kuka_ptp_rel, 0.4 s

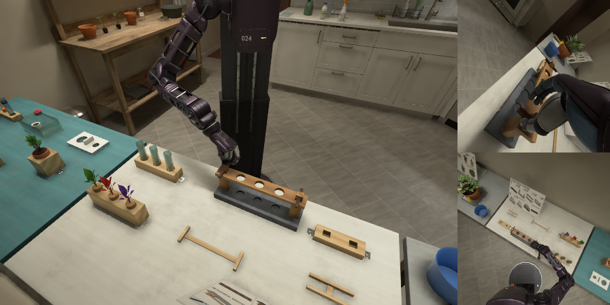R joints 12 42 -37 107 53 -51 -27, 414 -121 151, 10 0 -99, 50 86 5, 33, tips 12 17 104, 20 63 105, 5 62 105, -8 34 55, -19 34 47. Torso joints 867. Base. Camera 1035 -156 724, -75 5 -66, 7 100 0

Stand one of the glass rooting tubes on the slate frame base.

PTP_REL {A1 -5.68, A2 2.91, A3 6.94, A4 8.12, A5 -4.85, A6 -1.89, A7 15.54}
GRIP(50.0)
SET_thumb({thumb_x 0.0, thumb_y -3.1, thumb_z 0.0})
SET_index({index_x 0.0, index_y 2.5, index_z 0.0})
SET_middle({middle_x 0.0, middle_y 2.5, middle_z 0.0})
SET_little({little_x 0.0, little_y -0.3, little_z 2.1})
